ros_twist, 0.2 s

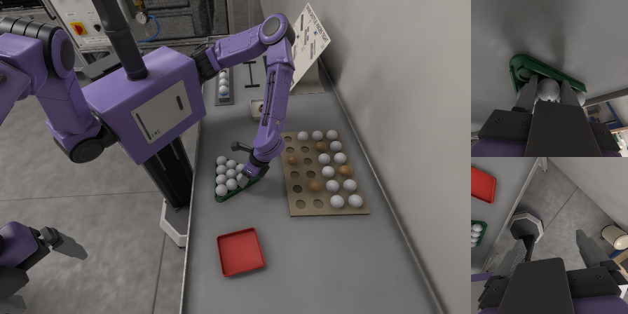R 406 -421 1225, 0 0 -100, 0 -100 0, 94. L 410 69 918, -26 -25 -93, 20 -96 20, 43. Base. Camera 704 -244 1623, -44 41 -80, 74 67 -7

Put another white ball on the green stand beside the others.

right_twist: {linear: {x: 0.000, y: 0.000, z: 0.000}, angular: {x: 0.00, y: 0.00, z: 0.00}}
right_gripper: {position: 0.094}
left_twist: {linear: {x: 0.000, y: 0.001, z: 0.002}, angular: {x: 0.00, y: 0.00, z: 0.00}}
left_gripper: {position: 0.056}
cmd_vel: {linear: {x: 0.000, y: 0.000}, angular: {z: 0.00}}
